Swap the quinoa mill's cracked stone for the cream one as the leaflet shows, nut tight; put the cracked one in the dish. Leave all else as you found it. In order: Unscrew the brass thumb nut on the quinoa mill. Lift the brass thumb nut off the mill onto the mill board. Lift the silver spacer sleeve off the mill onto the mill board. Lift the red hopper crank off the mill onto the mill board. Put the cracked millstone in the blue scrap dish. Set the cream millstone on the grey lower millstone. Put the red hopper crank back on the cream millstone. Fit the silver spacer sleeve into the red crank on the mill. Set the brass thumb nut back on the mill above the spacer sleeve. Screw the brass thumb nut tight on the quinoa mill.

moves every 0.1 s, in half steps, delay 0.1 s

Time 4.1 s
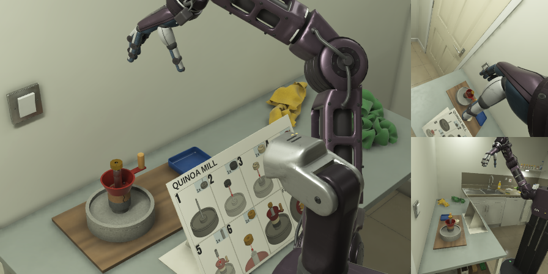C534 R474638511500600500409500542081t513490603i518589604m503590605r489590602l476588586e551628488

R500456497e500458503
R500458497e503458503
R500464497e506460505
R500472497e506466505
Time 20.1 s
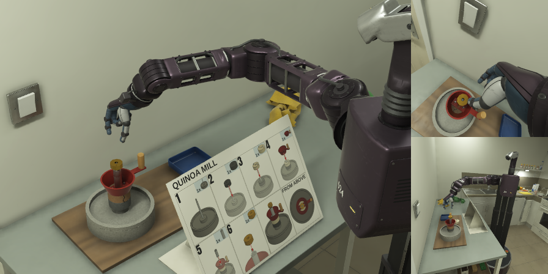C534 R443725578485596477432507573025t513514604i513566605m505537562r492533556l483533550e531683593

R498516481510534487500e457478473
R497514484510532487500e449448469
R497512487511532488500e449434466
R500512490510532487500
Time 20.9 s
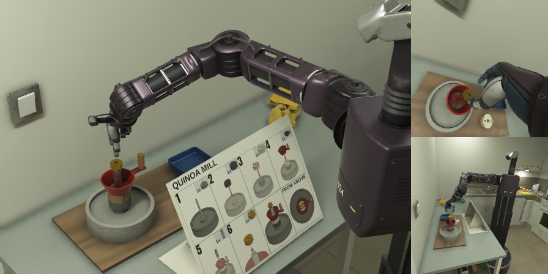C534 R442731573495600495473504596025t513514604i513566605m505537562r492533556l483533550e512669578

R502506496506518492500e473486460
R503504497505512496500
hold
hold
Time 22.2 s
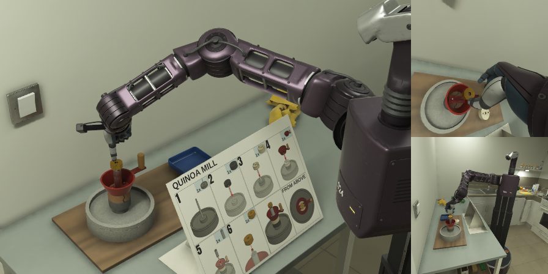C534 R441733573500600500487500599025t513514604i513566605m505537562r492533556l483533550e505664569

hold
hold
R506522498
R509544498
R507554499499500498500
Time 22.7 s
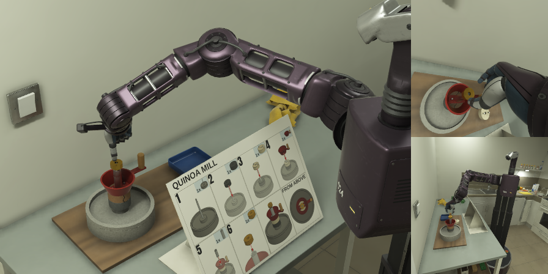C534 R442734573500600500487500599025t513514604i513566605m505537562r492533556l483533550e506665569

R504544499t500505500i500495500e494520492
R504528499e494510492
R503510497i500495500
Rt500504500i500495500
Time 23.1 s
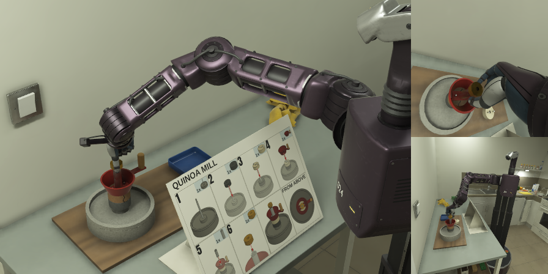C534 R443743573501600500487500599020t513517605i513562605m505537562r492533556l483533550e504669568

Rt499500500i500499500
Rt500505499i500494499r500500499l500500499
Rt500513497i501486497m501500497r500500498l500500498
Rt501520494i502480494r500500497
R503498497500476500500l500500498
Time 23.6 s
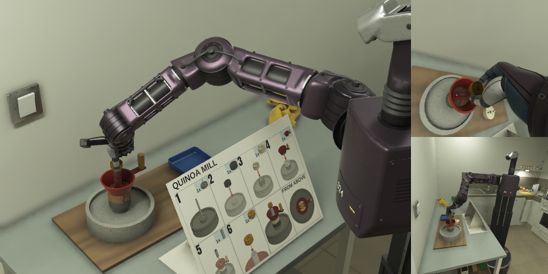C534 R443744573501600500487500599015t513521604i513559605m505537560r492533554l482533549e504669568

R503498497500436500500t502520494i503479493m500500497r500500497l501500498e539498554
R504498499498402501500e561510582
R504498499498388501500m500500497r500500498l500500498e575526589
R503496497498386501500t501519494m500500497r500500498l500500498
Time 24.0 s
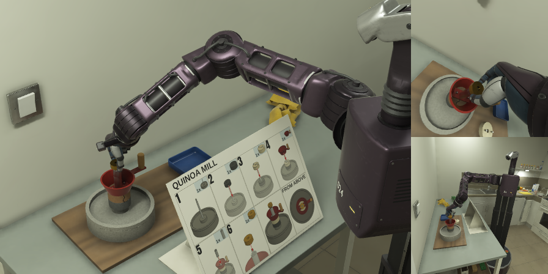C534 R443744573501600500445501583014t514521604i512559605m506537557r492533551l483533547e510669576

R502498496501386502500
R502496496500392503500t500519494m500500498r500501498l500501498
R505496496498404501500
R505498496498414501500
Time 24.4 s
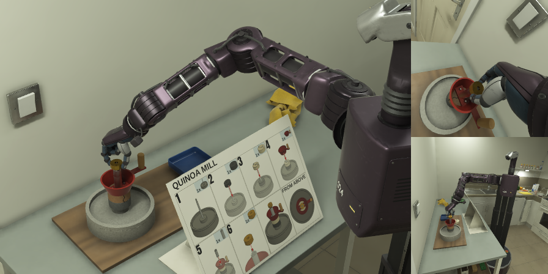C534 R443744573501600501403501524014t513522604i512559605m506537554r492534549l482534544e523672588

R505498496500422500500
R503496497500428500500m500501499r499501499l500501499
R503496497500428500500
R503496497500424500500e492550491
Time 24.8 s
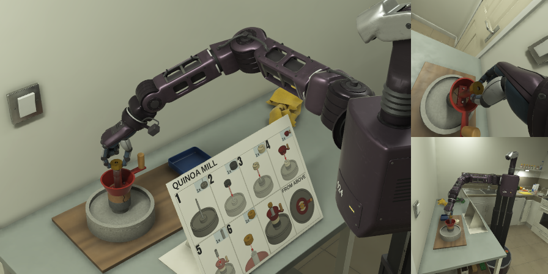C534 R442744573501600501404501472014t512522604i512559605m506538553r492535548l482535543e525674590

R503496497500414500500
R505498496498414501500t501513497i503485496r500501499
R503496495497440503500t500504499i501495499r500501500
R505496496498482501500t500499500i500501500r500499500
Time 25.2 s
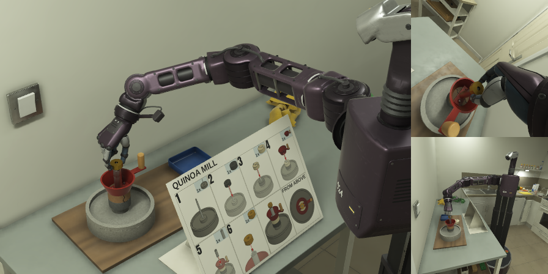C534 R442744573500600500432500426015t512521604i512559605m506538553r491535547l482535543e521682587

R506498498502534499500t500497500i499504500r500499500
R504498499504572499500t501496500i500505500
R504496499501586502500
R502496496500582503500t500498500i500502500
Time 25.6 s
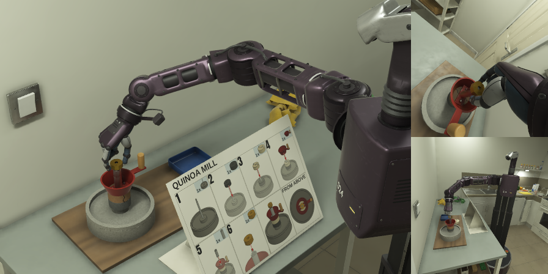C534 R443744573501600502416502446021t512518604i512564605m506538553r491534547l482535543e523681588

R502498496498580501500
R501500494498580501500t500498500i500499500m500499503r500500502l500499502
R502498496498586501500m500499506r500499503l500499503
R500498497500592500500i501499500m500498506r500501504l501498503
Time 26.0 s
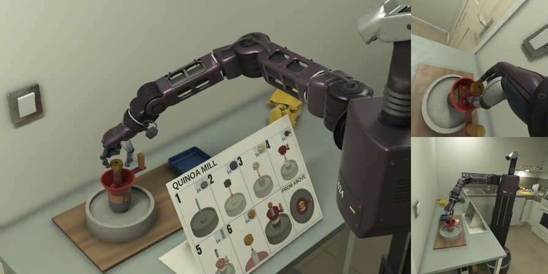C534 R443744573501600500400501498023t512516604i512565605m506537554r491534549l482534544e527677591

R499498498500602500500m500500505r500500505l501499504
R499498498501612502500
R499498498501620502500m500500502l500500502e436506447
R500500497502622499500t500502500i500498500m499500502r500500502l500500502e426496431
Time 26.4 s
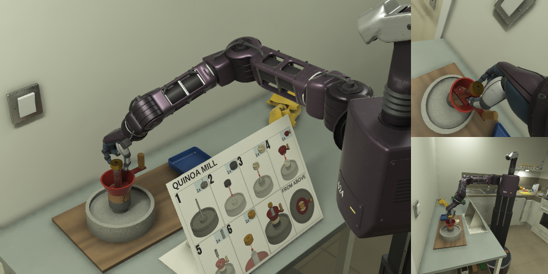C534 R443743573500600499422501563023t513515604i513564605m506537560r492534554l482533548e522678587

R502502496500620497500t500505500i500495500e418474415
R503502497500614497500m500500501
R502494499503592500500t500504500i499500500
R502492499503552500500t500499500i500498500e459472438
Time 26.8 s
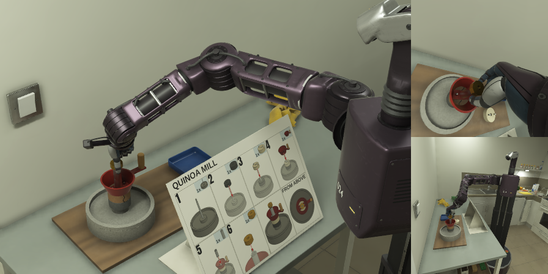C534 R443744573501600499490501599018t512519604i513561605m505536562r492534555l482533550e507675572

R502492499502498499500t501507499i501491499m500500499r500500499l500500499e493474485
R503496500500440500500t501515496i502482495m500500497r500500497l500500498e527474540
R506498501500398500500t502520494i503479493l501500498
R506498498500380500500m500500497l501500498e577508597
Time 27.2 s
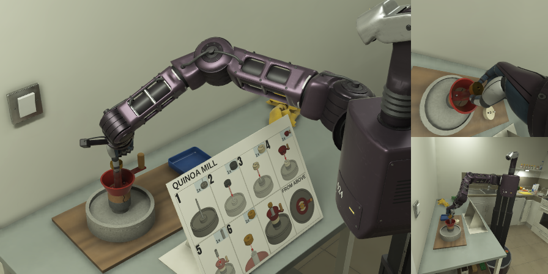C534 R442743573500600500478500598015t513520604i512559605m505536560r492534553l482533548e504669568

R505498496500378500500t500521494i503480494m500500497r500500498l501501498e581532594
R503496497498378501500t500519495r500500498
R503496497498384501500m500500497r500500498l500500498
R503496497500394500500
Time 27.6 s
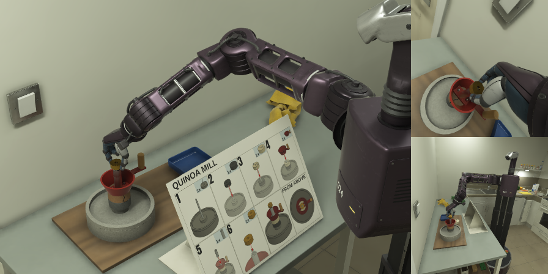C534 R443743573501600500413501550014t514522604i512560605m506536557r492534551l483534546e519672585

R503498497500406500500t500517494m500500498r500500498l500500498
R503498497498414501500t500516495i504479494m500501498r500500498
R503498497498422501500t500515495i503480494r500501498
R502496499500426503500l500501499
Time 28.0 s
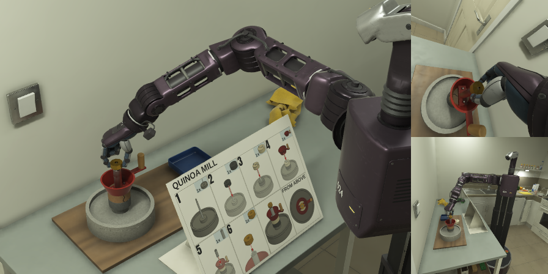C534 R443743573501600501401501489014t512523604i512560605m506537554r492534549l482534544e525673590

R502496499501426502500t501516495i503478493m500501499r500501499
R502496499500416500500t501517495i504478493r500501499e483554483
R502496499500408500500t501518494i504478493l500501499
R503498497497428503500e468548467
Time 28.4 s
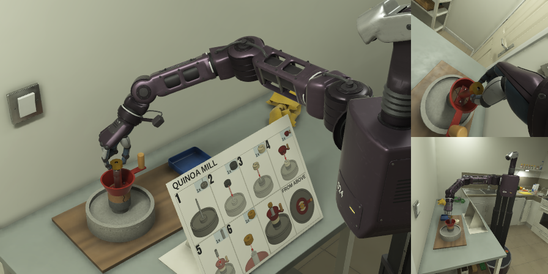C534 R442743573501600501420501440015t512522604i512559605m505538553r492535548l482535543e524679589

R505496496498464501500
Rt502520494
hold
hold
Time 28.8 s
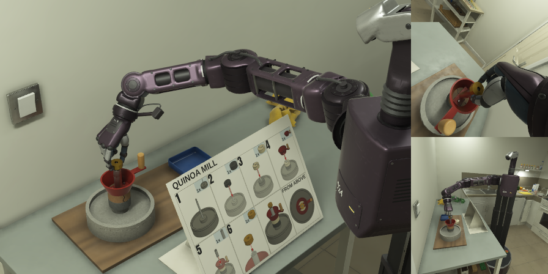C534 R442743573500600500437500423015t511521604i513559605m505538553r492536547l482535543e520685585

Rt502513497i502486497
R503496497501506502500t500503499i500497499
R504498499503536500500t500498500i500501500
R504498499502568499500t500497500i500503500
R504498499500586500500t500496500i500504500
R503496497500586503500t500496500i500503500
